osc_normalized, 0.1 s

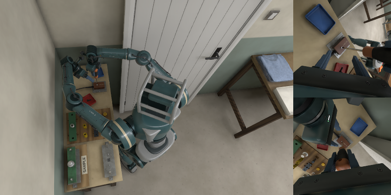R 511 89 204, 1 -1 -100, 51 -86 1, 33. L 542 123 108, -40 -42 -81, -87 -11 49, 66. Base. Camera -178 415 1307, 27 -39 -88, -63 -76 15

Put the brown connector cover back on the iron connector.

[-0.003, 0.003, 0.000, -0.001, -0.002, 0.353, 1.00, 0.000, 0.000, 0.000, 0.000, 0.000, 0.000, -0.21, 0.000, 0.000, 0.000]
